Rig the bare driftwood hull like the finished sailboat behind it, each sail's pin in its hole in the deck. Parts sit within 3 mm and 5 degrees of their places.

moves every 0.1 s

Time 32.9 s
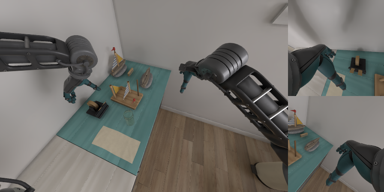C553 R547581335491599513522489597096t515488623i521606624m504606625r487607622e603573243 L433591322506599514594489532096t515512623i521394624m504394625r487393622e388517268

hold
R500498500 L500498500
R500494500e500494500 L500494500e500494500
R500488500e500488500 L500488500e500487500
R500482500e500482500 L500482500e500481501
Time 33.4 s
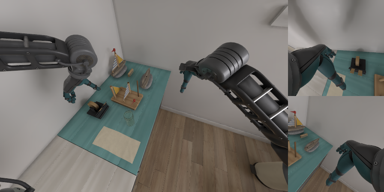C553 R544578333491599513522489597096t515488623i521606624m504606625r487607622e600571240 L430588320506599514594489532096t515512623i521394624m504394625r487393622e385515266

R500478500e500478500 L500478500e500478500
R500473500e499475501 L500473500e500476499
R500472500e499474501 L500472500e500476498
R500475500e500476500 L500475500e500477499
R500478500e500478500 L500478500e500478500
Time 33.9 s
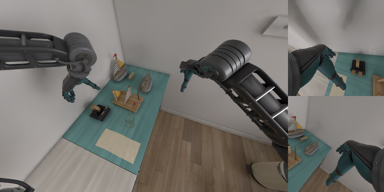C554 R544578333491599513522490597096t515488623i521606624m504606625r487607622e600572241 L430588321506599514594489532096t515512623i521394624m504394625r487393622e385516266

R500479500e500478500 L500479500e500478500
R500478500e500478500 L500479500e500478500
R500478500e500478500 L500478500e500478500
R500478500e500478500 L500478500e500478500
R500479500e500478500 L500479500e500479500
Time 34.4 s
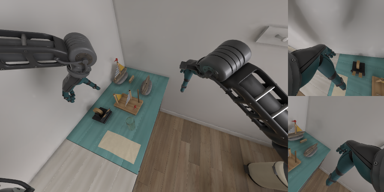C553 R543578335491599513522490597096t515488623i521606624m504606625r487607622e599571243 L429587322506599514594489532096t515512623i521394624m504394625r487393622e384516267

R500480500e500479500 L500480500e500479500
R500479500e500479500 L500479500e500479500
R500479500e500479500 L500479500e500479500
R500479500e500479500 L500479500e500479500
R500480500e500480500 L500480500e500479500
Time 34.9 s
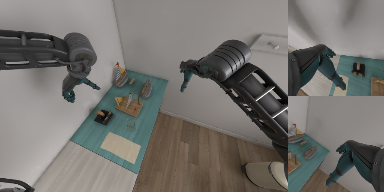C553 R549582336491599513521490597096t515488623i521606624m504606625r487607622e606575244 L435591322506599514594489533096t515512623i521394624m504394625r487393622e391520267

R500481500e500481500 L500481500e500480501
R500485500e501483499 L500485500e500481502
R500491500e501488499 L500491500e500487502
hold
hold
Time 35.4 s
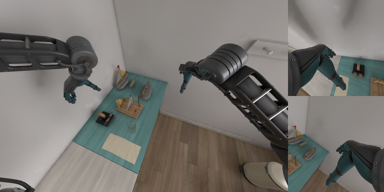C553 R545581332491599513523490597096t515488623i521606624m504606625r487607622e601572239 L431590320506599514594490531096t515512623i521394624m504394625r487393622e386516266

hold
hold
hold
B502500499
B508500496
B519500491
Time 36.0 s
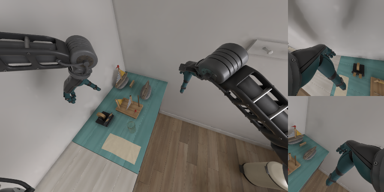C553 R544579329491599513523490597096t515488623i521606624m504606625r487607622e600571236 L430589317506599514595489531096t515512623i521394624m504394625r487393622e385515263

B531500486
B542501481
B551502477
B558503473
B564504471
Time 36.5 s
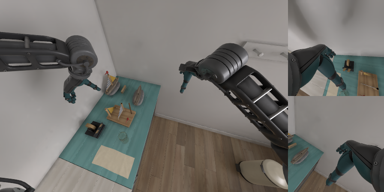C553 R550581336491599513523489597096t515488623i521606624m504606625r487607622e605572244 L436590324506599514594489531096t515512623i521394624m504394625r487393622e390516271

B567505469
B568507469
B566509469
B563510470
B558510473
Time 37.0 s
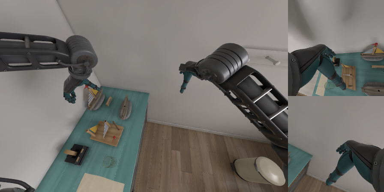C553 R548580336491599513524489597096t515488623i521606624m504606625r487607622e602571243 L434589326506599514595490530096t515512623i521394624m504394625r487393622e388515273

B550510476
B541509480
B532507485
B521505490
B510503495
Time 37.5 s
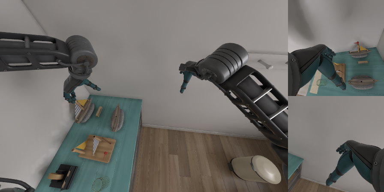C553 R547579332491599513523489597096t515488623i521606624m504606625r487607622e602571239 L433589320506599514594489531096t515512623i521394624m504394625r487393622e387515266

hold
hold
hold
hold
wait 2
Li499500500m500513500r500505501
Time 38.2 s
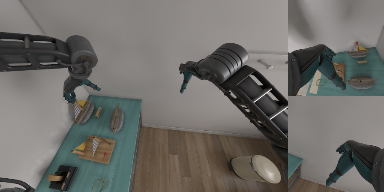C553 R546581333491599513522489597096t515488623i521606624m504606625r487607622e601573240 L431591321506599514594489531096t515512623i521394624m504394625r487393622e386517267

Li496500500m500539491r500528499
Li495500500m501557468r501560478
Li495500500m502548453r502560452
Lm502525459r504536447
Lr502509468
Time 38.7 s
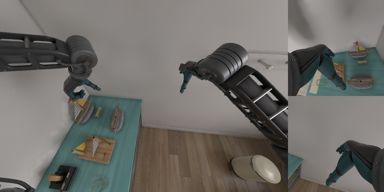C553 R546581333491599513522489597096t515488623i521606624m504606625r487607622e601573240 L431591321506599514594489531072t515512623i515395624m506456582r490460580e386517267

Lm501501492r500501490
Lm500500498r500500496
hold
hold
hold
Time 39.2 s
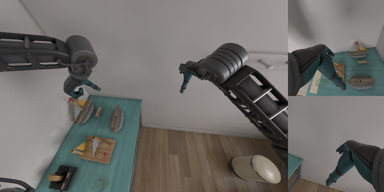C553 R546581333491599513522489597096t515488623i521606624m504606625r487607622e601573240 L431591321506599514594489531072t515512623i515395624m506457574r490460566e386517267

hold
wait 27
L499506498498497498500t500495502i500510502
L498512495496493495500t500488502i500517502
L498515494495491494500t500489501i500516501
L498515493495491494500t500488500i500511500
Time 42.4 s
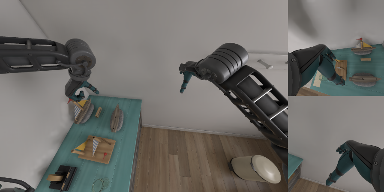C553 R546581333491599513522490597096t515488623i521606624m504606625r487607622e601573240 L431596319511599510590486541052t515501625i515411626m506457574r490460566e384520268

L498516493495491494500t500491500i500511500
L498517492495490493500t500489500i500512500
L499521489493486491500t500488500i500511500
L500527486490481489500t500490500i500505500
L502532482487476487500t500490500i500505500
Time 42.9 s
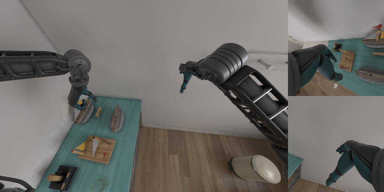C553 R546581333491599513522489597096t515488623i521606624m504606625r487607622e601573240 L431607312526597501573480566030t515486625i515425626m506457574r490460566e378527269

L505534480485472485500t499500500i500502500
L508533480484470485500t500492499i501513498m500500499r500500499
L510531481484469487500t500497500i500502500m500500499
L513527483483469488500t500495500m500499500
L515524485482470488500m500500501
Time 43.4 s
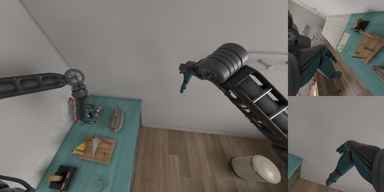C553 R546581333491599513522490597096t515488623i521606624m504606625r487607622e601573240 L437623302549587495522493597022t515479625i515429625m506456574r490460565e366545268

L517522488482470489500r500500501
L518521490482469490500
L519519494482469491500
L519517497481470491500
L519516500481470491500
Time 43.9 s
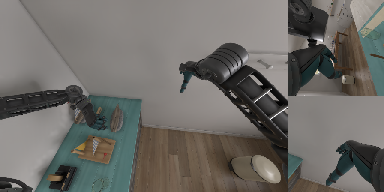C553 R546581333491599513522490597096t515488623i521606624m504606625r487607622e601573240 L448632298565576499468528591021t515479625i515429626m506457575r490460566e360559264

L519516502481470491500
L520516505480470492500
L520516508480470492500
L519517511480470493500
L518518513479470494500
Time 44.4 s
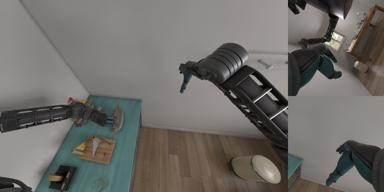C553 R546581333491599513522490597096t515488623i521606624m504606625r487607622e601573240 L458641302571569510435560546021t515479625i515429626m506457575r490460566e358567263

L517519514478471495500
L517521515478471496500
L517523515478471498500
L517525514477472499500
L518526512475473501500
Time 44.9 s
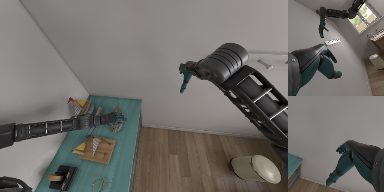C553 R546581333491599513522490597096t515488623i521606624m504606625r487607622e601573240 L467653310567573516430569480021t515479625i515429626m506457575r490460566e358580262

L519528509474475503500
L521527503472478507500
L522525496470483510500
L520518487469493514500e510536494
L515511482471503516500e512518510
